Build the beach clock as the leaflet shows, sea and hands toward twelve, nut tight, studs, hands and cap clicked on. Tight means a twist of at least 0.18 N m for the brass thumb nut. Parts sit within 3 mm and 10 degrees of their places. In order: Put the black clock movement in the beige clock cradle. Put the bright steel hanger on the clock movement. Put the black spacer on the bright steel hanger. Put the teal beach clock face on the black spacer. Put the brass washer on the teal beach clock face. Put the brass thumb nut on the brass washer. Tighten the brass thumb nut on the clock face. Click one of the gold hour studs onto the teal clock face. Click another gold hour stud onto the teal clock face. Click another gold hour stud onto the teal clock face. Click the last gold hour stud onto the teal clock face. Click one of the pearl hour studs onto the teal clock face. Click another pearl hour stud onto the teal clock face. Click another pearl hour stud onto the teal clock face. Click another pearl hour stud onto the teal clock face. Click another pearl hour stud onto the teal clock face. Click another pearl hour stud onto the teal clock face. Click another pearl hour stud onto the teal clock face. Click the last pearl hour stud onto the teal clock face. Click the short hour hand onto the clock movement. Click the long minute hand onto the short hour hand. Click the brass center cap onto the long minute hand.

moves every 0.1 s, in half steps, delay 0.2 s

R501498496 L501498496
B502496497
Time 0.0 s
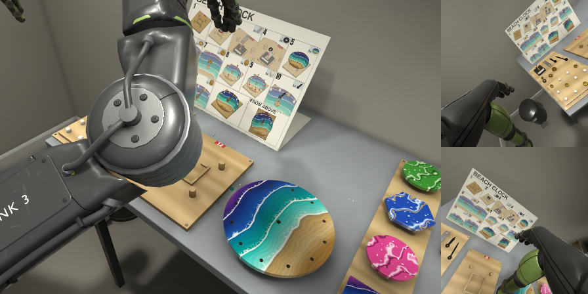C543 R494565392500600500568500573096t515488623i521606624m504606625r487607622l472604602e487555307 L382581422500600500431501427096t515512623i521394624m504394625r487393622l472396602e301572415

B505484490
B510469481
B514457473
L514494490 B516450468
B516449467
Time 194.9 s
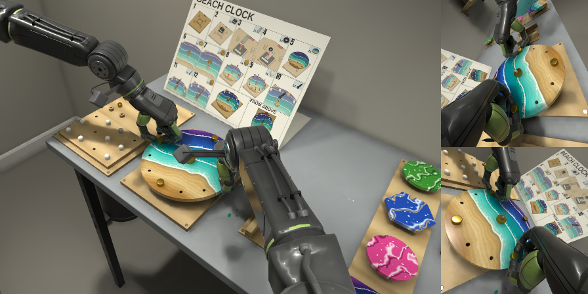C543 R510637367500600500489500599008t518530605i518563608m506545563r489543556l478541551e526578268 L472637395500600500401500516007t518469606i518439607m507456563r490457556l478458551e377572415

R542448466m500498507r500498506l500499503 L446482497i500498500m500501505r500500503l500501504
R563466452t500499501m500499509r500500505l501498506 L425490498t500500501m500500506r500501504l500501503
R577488442m500500506r500500503e507508442 L417496498500498500500m500500506r500502507l501502506
R579498438i500500499m500501504r500500502l500500503e506512450 L425502498m499500506l500500503
R572498443r500500502l500500502e504510454 L440508496m499501505r500500503l500499503
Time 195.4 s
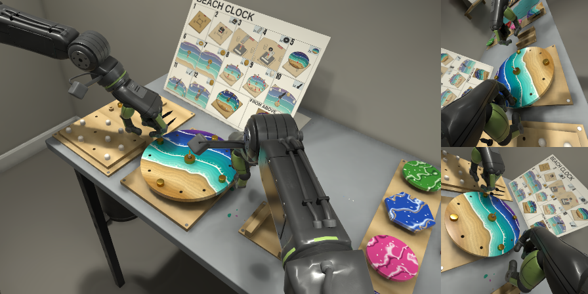C543 R521626358500600501489499599009t518530606i518564608m506543571r490541561l478540556e527576257 L459633395500600500401500516008t518469606i518437607m507456568r490458559l478460554e360576412

R556500458e503510472 L466516496r500500502l500500502
R537500474m500500501r500500502 L488522498m500500502r500500502
R516500486l501500501 L498514500500500502500
Lr500501502l501500501
R498498498r500499501 L498498498l501500501
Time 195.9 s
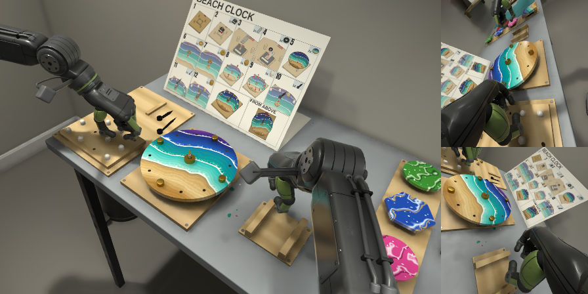C543 R536626347500600501489499599009t518529606i518564608m506544574r490541564l478539559e528579249 L449637394500600500401500515008t518469607i518436607m506457574r490459565l478460558e351580410

hold
Rr500499501 L500500498l500501501
L500508498
L498516498
L496520497
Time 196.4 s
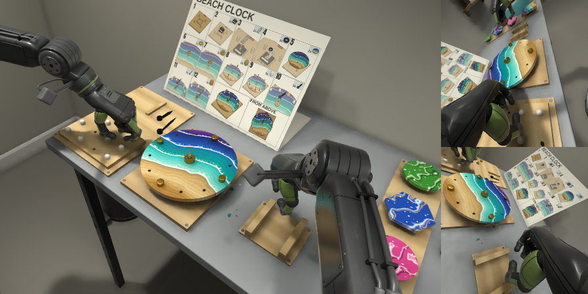C543 R536626347500600500488500599009t518529606i518564608m506543574r490540566l479539559e528578249 L449637395500600500401500515008t518469607i518436607m506457574r490460566l479461559e352580410

L496522497
L498520498
L500516498
L500508498
hold
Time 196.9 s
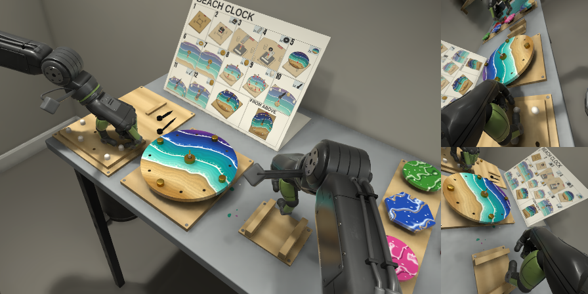C543 R536626347500600500488500599009t518529606i518564608m506543574r490540566l479539559e528578249 L449643394500600500401500515008t518469607i518436607m506457574r490460566l479461560e352582410

hold
Lt500495500i500505500
hold
hold
Lt500499500i501505500
Lt500502499i500501499
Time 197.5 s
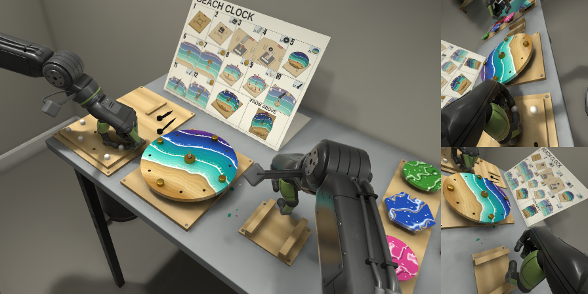C543 R536626347500600500488500599009t518529606i518564608m506543574r490540566l479539559e528578249 L449644394500600500401500515002t518466607i518440608m506457574r490460566l479461560e352582410

Lt500499498i500503498m500500498r500499498l500499498
Lt500497498i500503498m500500497r500500497l501500497
Lt501496498i501504499m500500497l501499497
L498490498t501496498m500500497r500500497l501499497
L498474498m500500497r500500497
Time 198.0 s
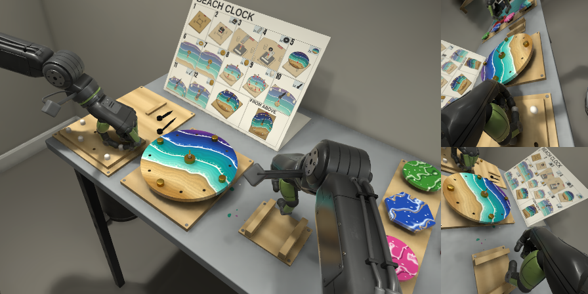C543 R536627347500600500488500599009t518529606i518564608m506543574r490540566l479539559e528578249 L449644394500600500401500515002t518466606i518442607m506457572r490460564l479461558e352582410

L500450498i501504498m500500497r500500497l500500498e496486497
L500428498t500496499m500500497r500500497l500500498e501478496
L517422493m500500497l500500498
L547436485i500505498m500500497r500500497l500499498
L574458480
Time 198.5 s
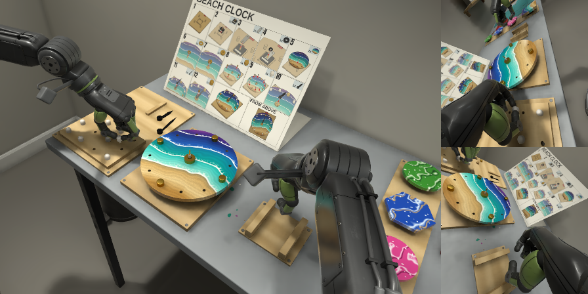C543 R536627347500600500488500599009t518529606i518564608m506543574r490540566l479539559e528579249 L449632394500600500401500515001t518465606i519442608m506456567r491460560l479460554e352578410

L591482475m500499497r499499498l500499498
L596494471
L596498471
L596498473i501505497m500499499r500498499e604474497
L596498473500502498500e603478491
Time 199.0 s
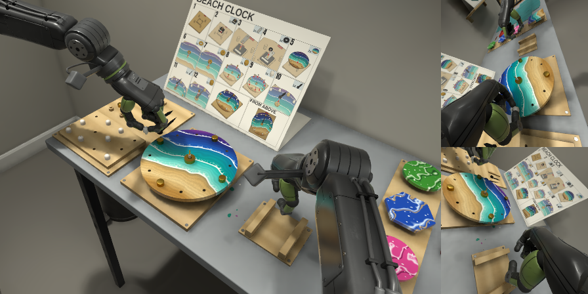C543 R536627347500600500488500599009t518529606i518564608m506543574r490540566l479539559e528579249 L471625389499600500401499515001t518465606i518442608m506456563r490459557l478459551e379567413

L596498473e600486484
L595500475e597494479
L593500475e593500475
L591498475e590506470
L579506479e576512472
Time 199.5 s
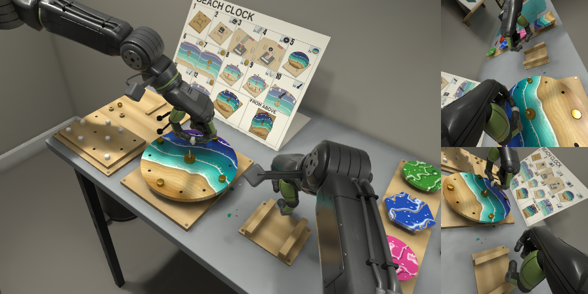C543 R536627347500600500489500599009t518529606i518564608m506543574r490540566l479539559e528578249 L498625382499600500401499516002t518465606i518442608m506455562r490458556l478459551e407563408

L555522487e556518479
L532530493
L511532498
L500522502
L498510502500502498500
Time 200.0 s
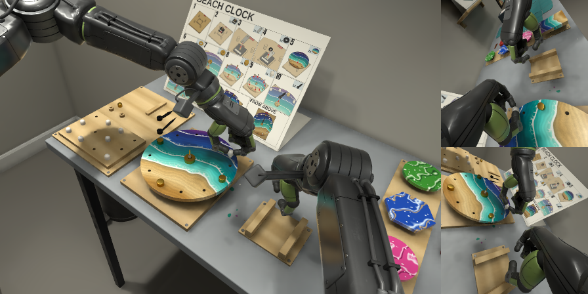C543 R537627347500600501488499599009t518529606i518564608m506543574r490540566l479539559e528578249 L514629378499600500401499516002t518465606i518442608m506455562r490458556l478459551e420566403

hold
hold
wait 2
L496496499
L496496501
L496498501
